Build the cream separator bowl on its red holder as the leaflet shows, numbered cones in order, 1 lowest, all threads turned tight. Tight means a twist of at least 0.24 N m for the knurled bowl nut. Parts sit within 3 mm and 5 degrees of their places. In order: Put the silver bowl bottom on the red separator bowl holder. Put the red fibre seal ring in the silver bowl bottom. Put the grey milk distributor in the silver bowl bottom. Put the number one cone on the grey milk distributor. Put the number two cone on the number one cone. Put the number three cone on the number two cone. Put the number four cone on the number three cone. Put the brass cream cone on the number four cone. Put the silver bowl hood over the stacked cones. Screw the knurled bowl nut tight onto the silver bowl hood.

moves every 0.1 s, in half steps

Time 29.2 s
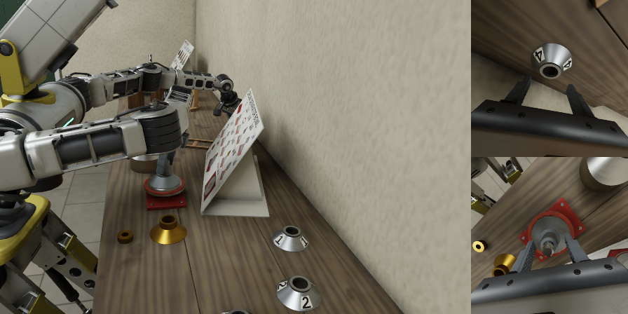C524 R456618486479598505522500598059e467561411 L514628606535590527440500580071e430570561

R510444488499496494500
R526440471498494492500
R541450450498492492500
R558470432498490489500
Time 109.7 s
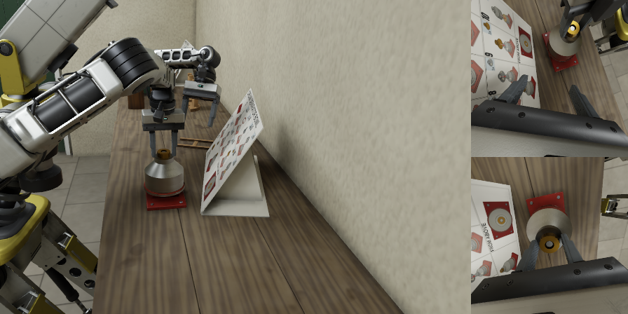C524 R456608486500600500407500464046e454534416 L475596520487588454404500529083e414560567

R500500500500398500500
R500500500500396500500
R500500500500394500500
R500500500500394500500
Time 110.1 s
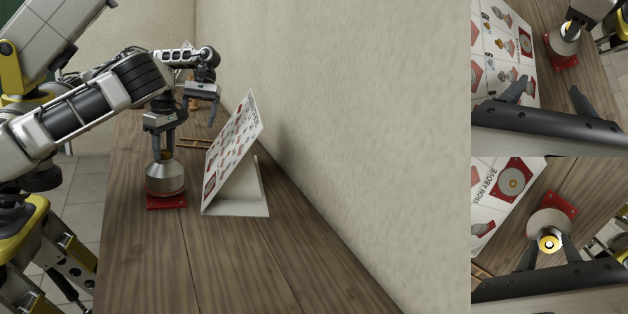C524 R456608486500600500459500409046e458540415 L475596520487588454404500529083e414560567

R500500500500394500500
R500500500500394500500
R500500500500394500500
R502502501500400500500
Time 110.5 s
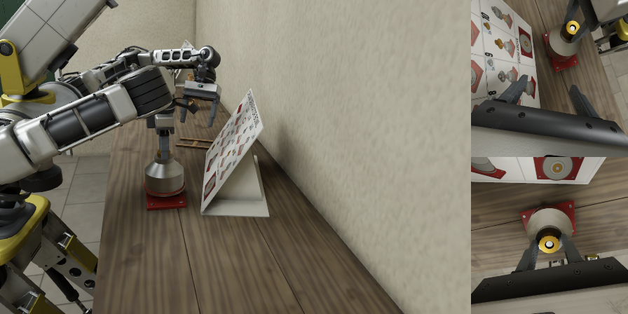C524 R456608486500600500537500407046e461545414 L475596520487588454404500529083e414560567

R502500501500436500500
R500500500500484500479
R499500502501540498500
R500500500500584500500
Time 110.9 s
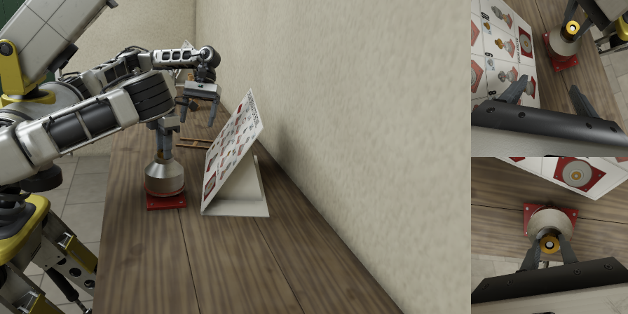C524 R456609486500600500550500414036e461546415 L475596520487588454404500529083e414560567

R498500499500604500500
R500500500500608500500
R499500502500608500500
R500500500500602500500
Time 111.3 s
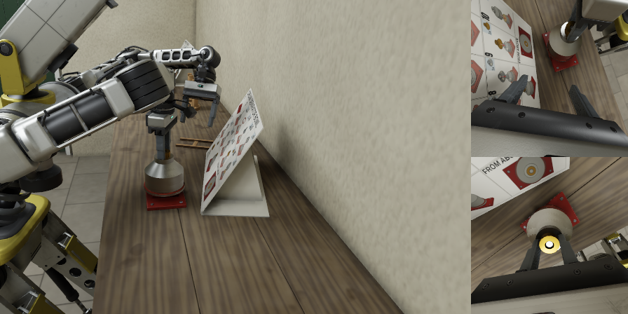C524 R456609486500600500475500403035e459541415 L475596520487588454404500529083e414560567

R500500500500578500500
R500500500500552500500
R500500500500540500500
R500500500500536500500
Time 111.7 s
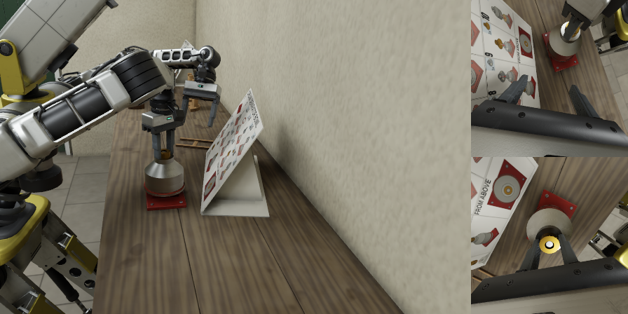C524 R456609486500600500435500424036e457538415 L475596520487588454404500529083e414560567

R500500500500536500500
R500500500500540500500
R500500500500566500500
R500500500500586500500
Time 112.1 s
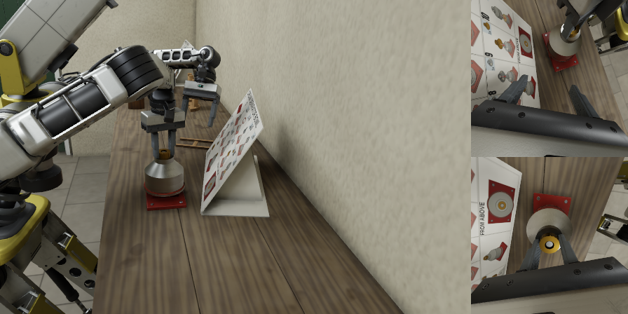C524 R456609486500600500413500451036e455536416 L475596520487588454404500529083e414560567

R500500500500560500500
R500500500500524500500
hold
R500500500500500500500
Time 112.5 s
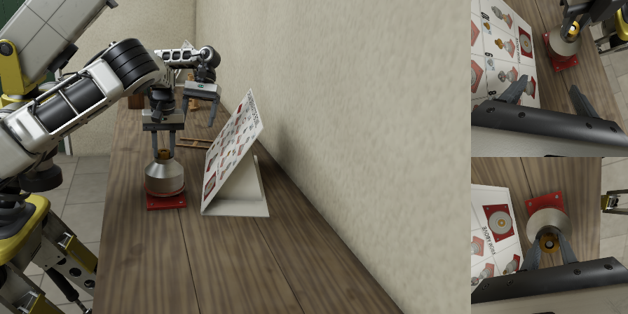C524 R456609486500600500403500477035e454534417 L475596520487588454404500529083e414560567

R500500500500492500510
R500500500500456500500
R500500500500416500500
R500500500500398500500
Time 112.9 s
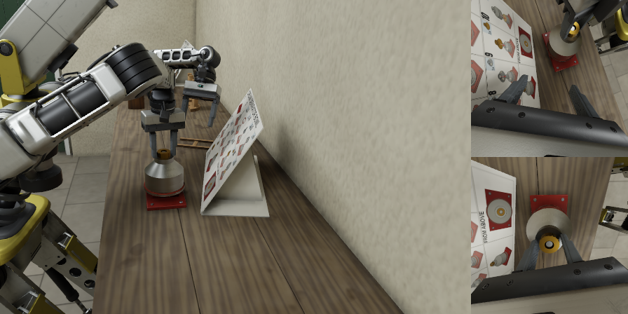C524 R456609486500600500415500447045e456536416 L475596520487588454404500529083e414560567

R500500500500394500500
R502500501500394500500
R502500501500394500500
R500500500500394500500
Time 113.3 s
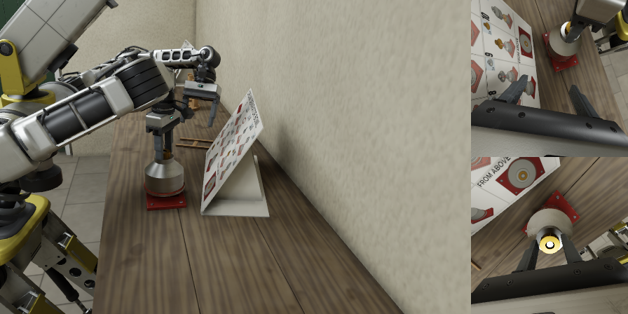C524 R456609486500600500479500402045e459542415 L475596520487588454404500529083e414560567

R498500499500394500500
R498500499500394500500
R500500500500400500500
R502500501500436500500
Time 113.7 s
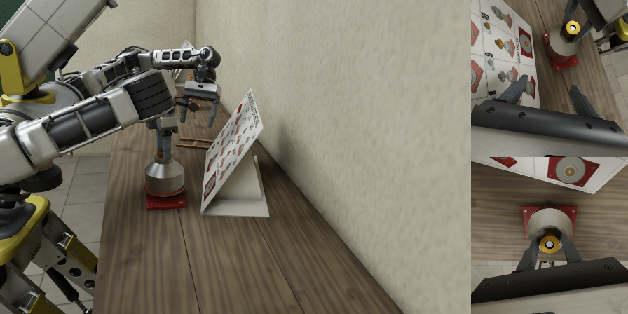C524 R456609486500600500554500416045e462547415 L475596520487588454404500529083e414560567

R502500501500484500479
R499500502502540501500
R499502502500584500500
R500500500500604500500
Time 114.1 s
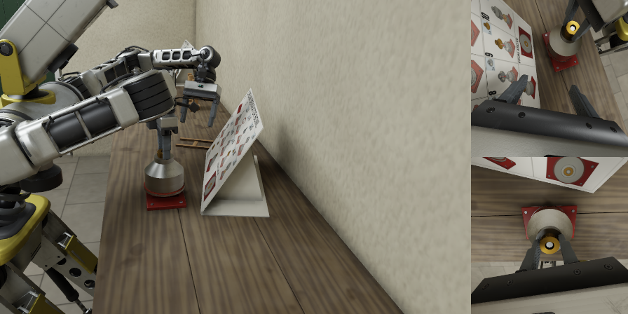C524 R456609486500600500535500406036e461546415 L475596520487588455404500529083e414560567

R500500500500478500500
hold
hold
hold
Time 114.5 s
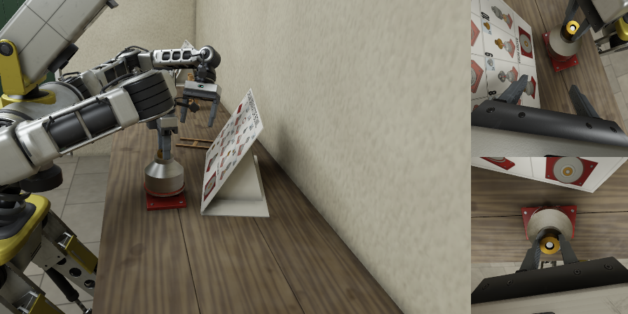C524 R456609486500600500543500410036e461546415 L475596520487588454404500529083e414560567

hold
R500500500500526500500
R500500500500552500500
R500500500500540500500
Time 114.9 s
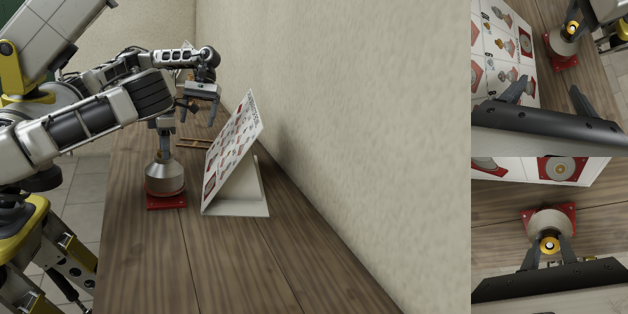C524 R456609486500600500525500403035e461545415 L475596520487588454404500529083e414560567

R499500502500514500500
hold
hold
R499500502500532500500
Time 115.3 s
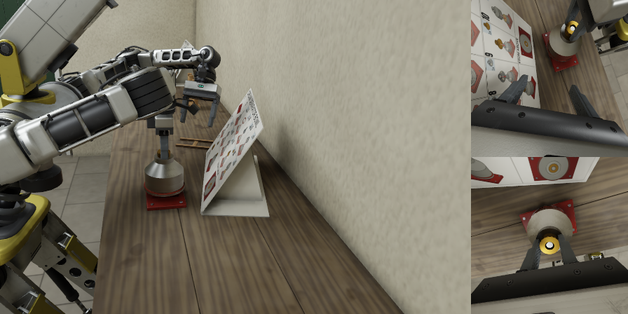C524 R456609486500600500518500402035e461545415 L475596520487588455404500529083e414560567

R499500502500556500500
R499500502500542500500
R500500500500518500500
hold
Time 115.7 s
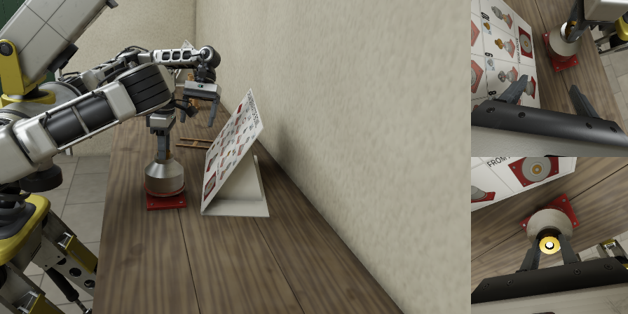C524 R456609486500600500494500400036e460543415 L475596520487588454404500529083e414560567

hold
R499500502500530500500
R499500502500554500500
R499500502500540500500
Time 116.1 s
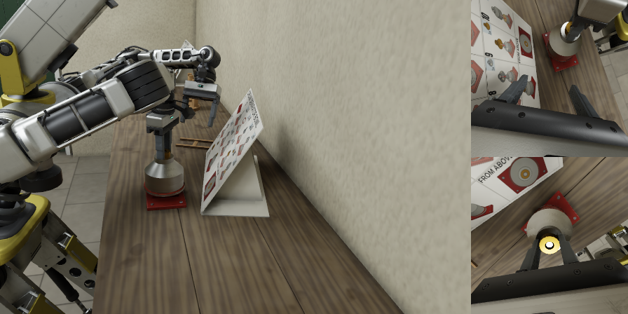C524 R456609486500600500470500404035e459542415 L475596520487588454404500529083e414560567

hold
hold
R500500500500532500500
R500500500500556500500
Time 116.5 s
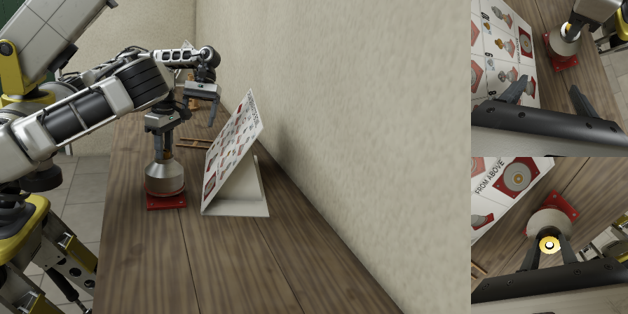C524 R456609486500600500455500411036e459541415 L475596520487588454404500529083e414560567

R502500501500542500500
hold
hold
R501500503500460500510
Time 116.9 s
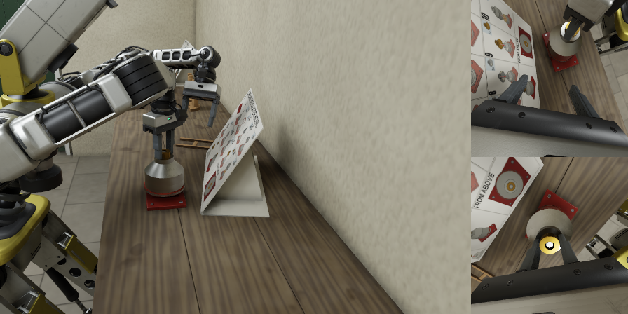C524 R456609486500600500448500415036e458540415 L475596520487588455404500529083e414560567

R501500503500420500500
R500500500500406500500
R499500497500406500500
R498500499500404500500
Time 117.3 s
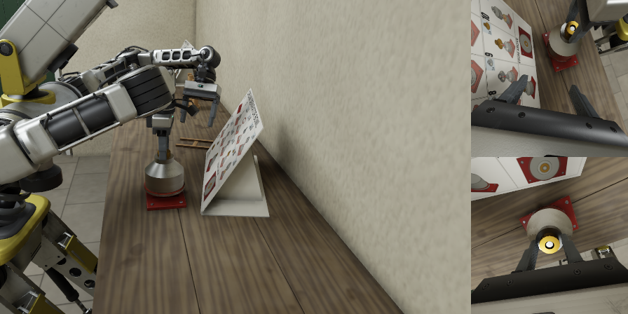C524 R456609486500600500515500401046e461544415 L475596520487588454404500529083e414560567

R500500500500404500500
R502500501502404501500
R500500500500412500500
R498500499500444500500
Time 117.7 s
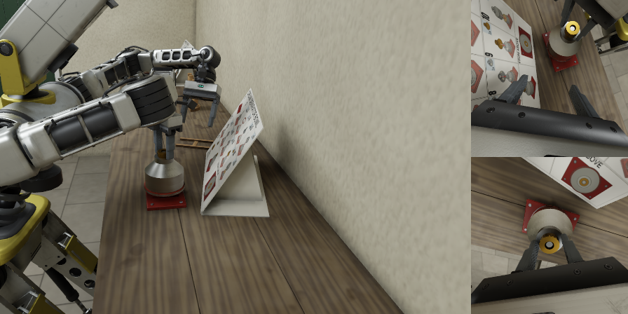C524 R456609486500600500573500432046e462548414 L475596520487588454404500529083e414560567

R498502499500484500478
R500500500500540500500
R500500500500584500500
R500500500500602500500
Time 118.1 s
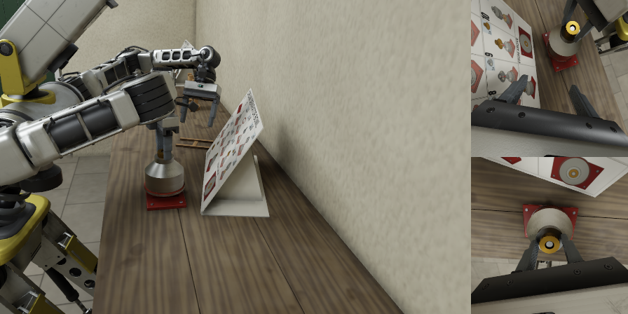C524 R456609486500600500543500410046e462547414 L475596520487588454404500529083e414560567

R500500500500606500500
R500500500500606500500
R499500502500606500500
R499500502500608500500
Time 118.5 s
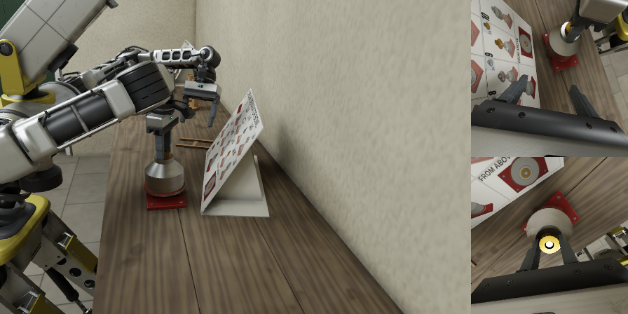C524 R456609486500600500466500406035e460543415 L475596520487588454404500529083e414560567

R500500500500608500500
R500500500500608500500
R500500500500600500500
R500502500500562500500
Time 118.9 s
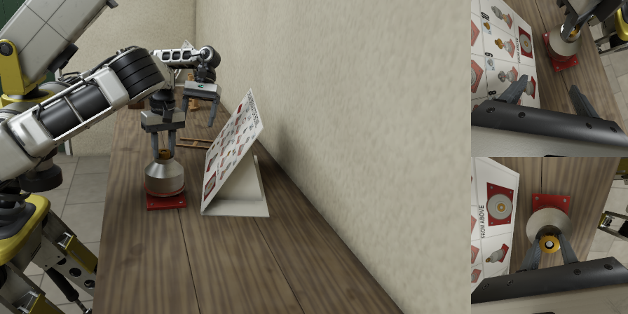C524 R456609486500600500412500453036e457537416 L475596520487588454404500529083e414560567

R500500500500484500500
R500500500500466500500
hold
hold
hold
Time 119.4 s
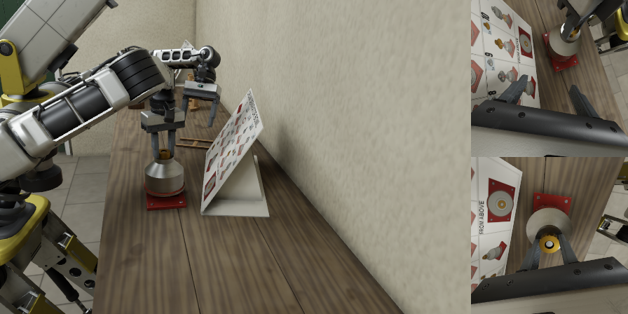C524 R456609486500600500418500443036e457538416 L475596520487588454404500529083e414560567

R501500498500528500500
R501500498500552500500
R500500500500540500500
hold
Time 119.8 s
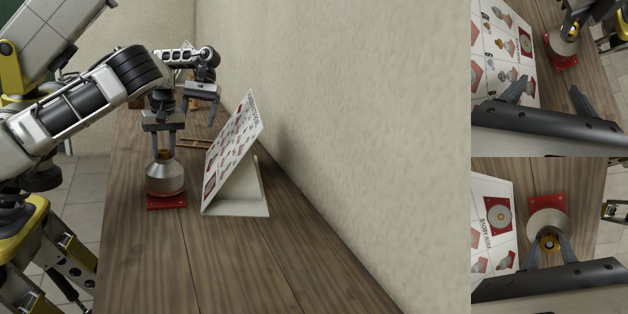C524 R456609486500600500406500465036e456536416 L475596520487588454404500529083e414560567

hold
R500500500500456500510
R500500500500412500500
R500500500500394500500
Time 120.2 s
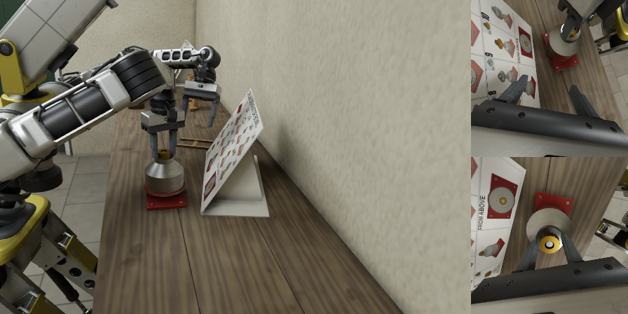C524 R456609486500600500429500430046e457538415 L475596520487588454404500529083e414560567

R500500500500394500500
R500500500500394500500
R500500500500402500500
R500500500500436500500
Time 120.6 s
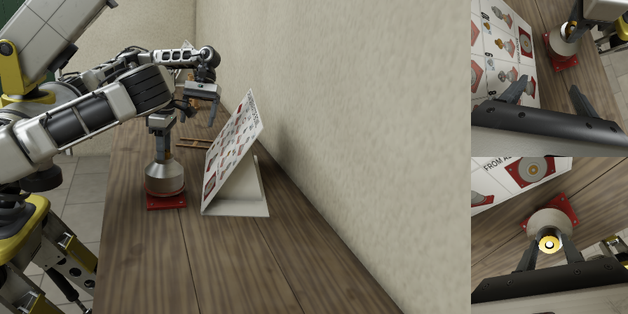C524 R456609486500600500494500400046e460544415 L475596520487588454404500529083e414560567

R500500500500480500479
R500500500500518500500
R500500500500544500500
R500500500500554500500
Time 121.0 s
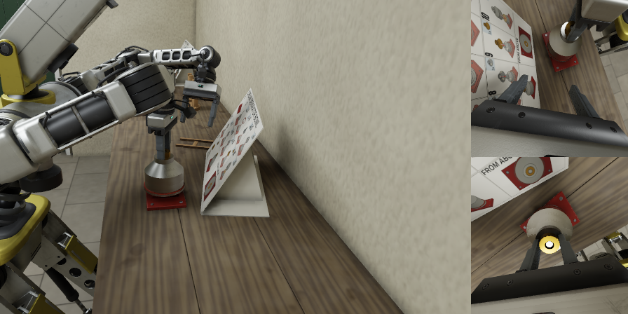C524 R456609486500600500478500402036e460543415 L475596520487588454404500529083e414560567

R500500500500554500500
R500500500500534500500
hold
hold
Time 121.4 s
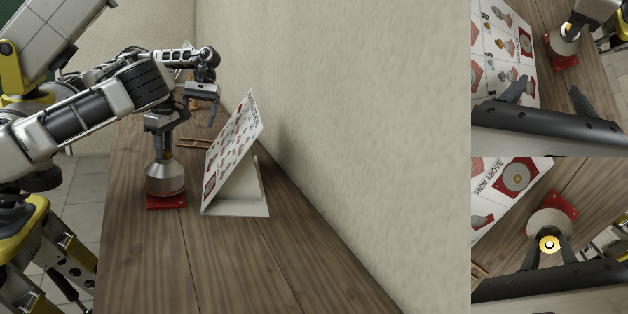C524 R456609486500600500460500409035e459542415 L475596520487588454404500529083e414560567

R500502500500532500500
R500502500500556500500
R500500500500540500500
R499500502500514500500
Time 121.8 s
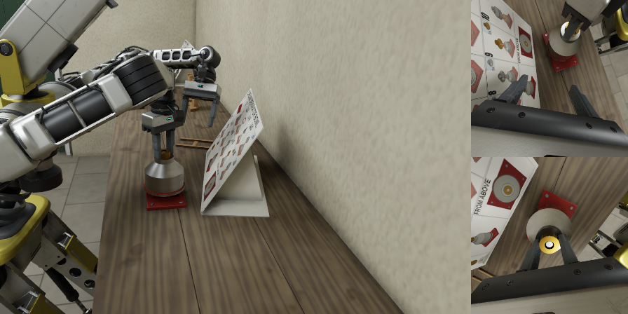C524 R456609486500600500437500422036e458540415 L475596520487588454404500529083e414560567

hold
hold
R500500500500530500500
R500500500500554500500
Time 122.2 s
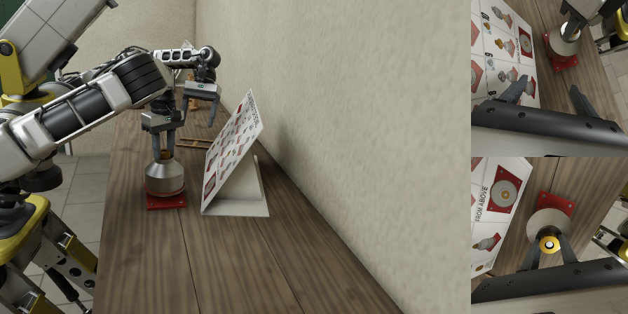C524 R456609486500600500426500432035e458539415 L475596520487588454404500529083e414560567

R500500500500540500500
hold
hold
R500500500500462500510
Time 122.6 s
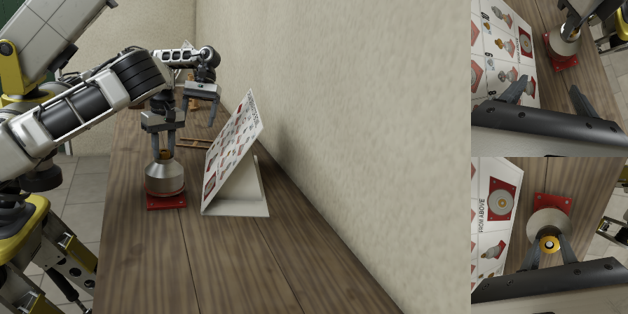C524 R456609486500600500421500438035e457538416 L475596520487588454404500529083e414560567

R500500500500424500500
R500502500500408500500
R500502500500406500500
R500500500500406500500
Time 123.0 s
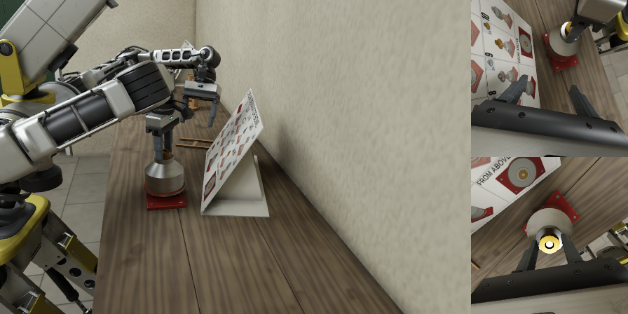C524 R456609486500600500479500402045e460543415 L475596520487588454404500529083e414559567

R500500500500406500500
R500502500500404500500
R500500500500404500500
R500500500500406500500
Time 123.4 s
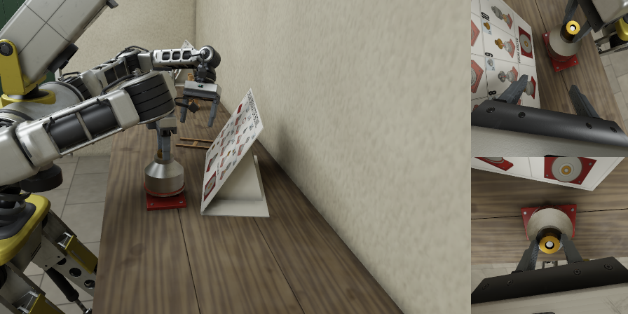C524 R456609486500600500548500412045e462547414 L475596520487588454404500529083e414560567

R500500500500412500500
R500500500500444500500
R500500500500486500479
R500500500500540500500
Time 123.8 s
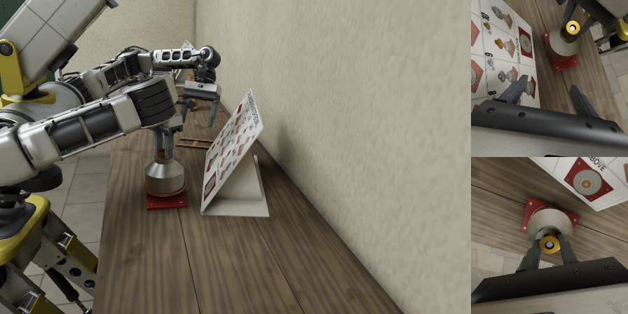C524 R456609486500600500571500429035e463549414 L475596520487588454404500529083e414560567

R500502500500584500500
R500502500500604500500
R500502500500608500500
R500502500500608500500
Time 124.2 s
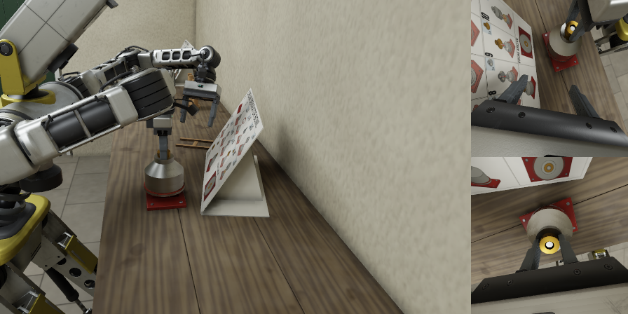C524 R456609486500600500503500400036e461545414 L475596520487588454404500529083e414559567

R500502500500608500500
R500502500500608500500
R500502500500606500500
R500502500500608500500
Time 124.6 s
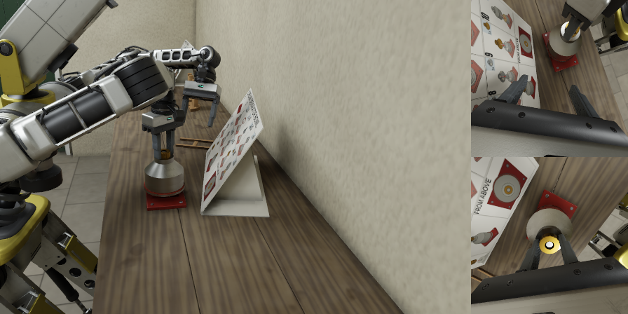C524 R456609486500600500431500428036e459541415 L475596520487588454404500529083e414560567

R500502500500602500500
R500502500500564500500
R500502500500524500500
hold
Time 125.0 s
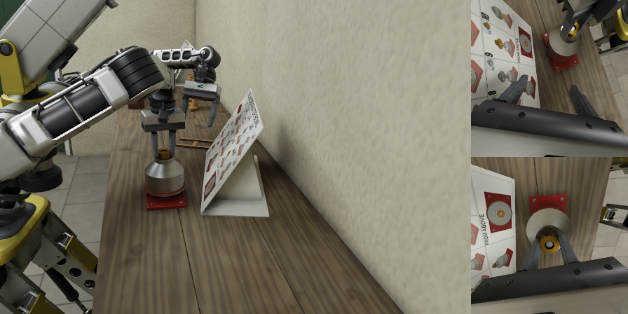C524 R456609486500600500409500459036e457537416 L475596520487588454404500529083e414560567

hold
R500502500500456500510
R500502500500412500500
R500502500500394500500
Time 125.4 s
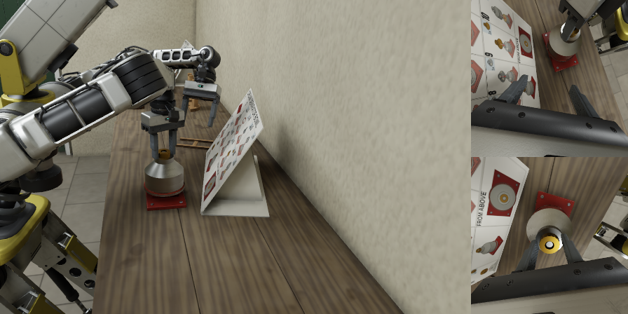C524 R456609486500600500433500426046e458539415 L475596520487588454404500529083e414560567

R500502500500392500500
R500502500500394500500
R500502500500394500500
R500502500500394500500
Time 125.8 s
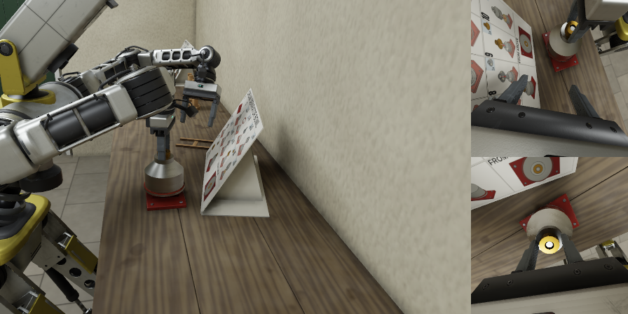C524 R456609486500600500506500400046e461545415 L475596520487588454404500529083e414560567

R500502500500394500500
R500502500500394500500
R500502500500400500500
R500502500500436500500
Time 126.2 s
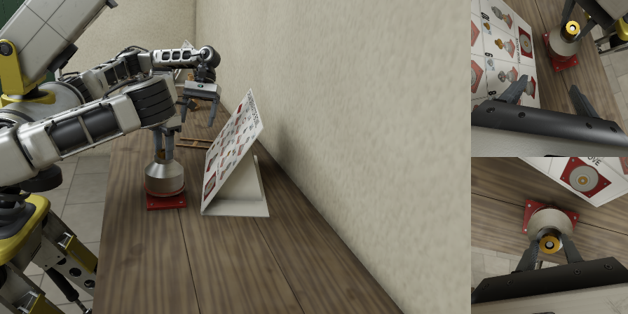C524 R456609486500600500572500430046e463549414 L475596520487588454404501529083e414560567

R500502500500482500478
R500502500500540500500
R500502500500584500500
R500502500500604500500
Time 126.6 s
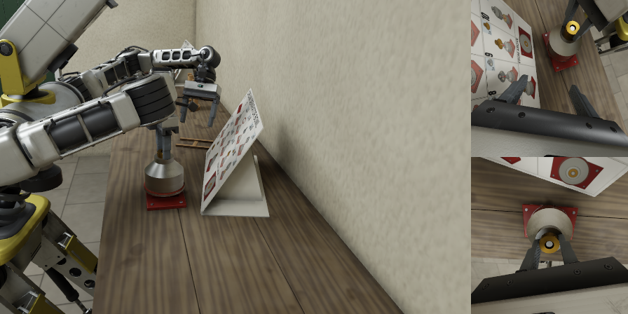C524 R456609486500600500543500410036e462548414 L475596520487588454404500529083e414560567

R502502501500610500500
R500502500500610500500
R500502500500610500500
R500502500500608500500
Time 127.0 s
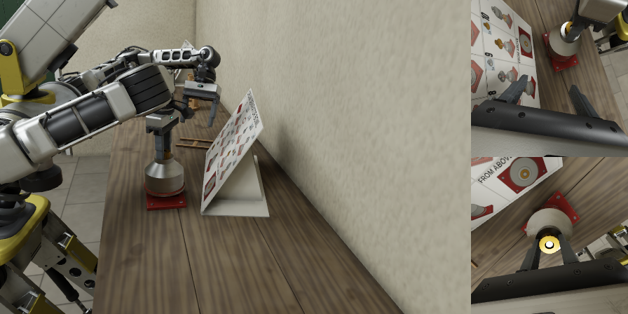C524 R456609486500600500464500407035e460544415 L475596520487588454404500529083e414560567

R500502500500608500500
R500502500500608500500
R500502500500600500500
R500504500500564500500
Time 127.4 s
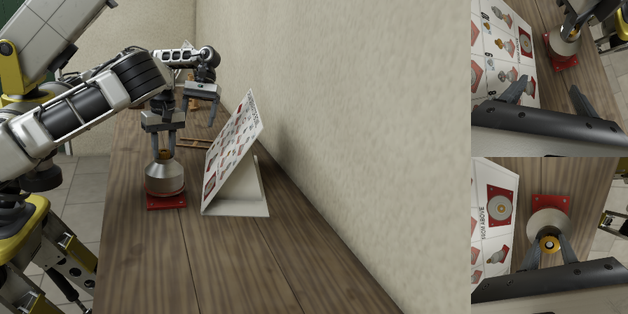C524 R456609486500600500411500455036e457539415 L475596520487588454404500529083e414560567

hold
hold
hold
R500500500
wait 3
R500502500500456500510
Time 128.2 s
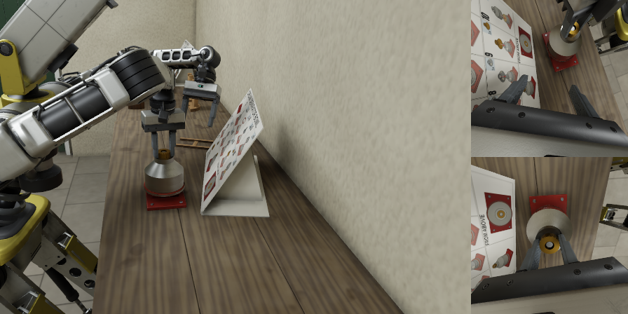C524 R456609486500600500409500459036e457538415 L475596520487588454404500529083e414560567

R499502502500412500500
R500502500500396500500
R500502500500394500500
R500502500500394500500
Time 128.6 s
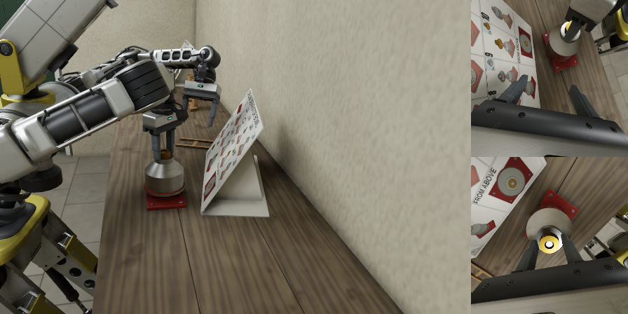C524 R456609486500600500458500409046e460543415 L475596520487588454404501529083e414559567

R500502500500394500500
R500502500500394500500
R502502501500394500500
R500502500500394500500
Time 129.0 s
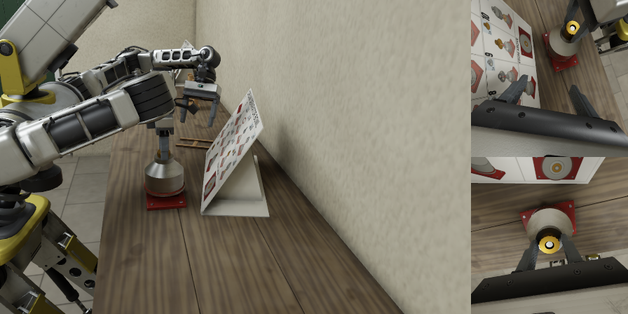C524 R456609486500600500535500406046e462548414 L475596520487588454404500529083e414560567

R498502499500400500500
R500502500500436500500
R500502500500482500478
R500502500500540500500
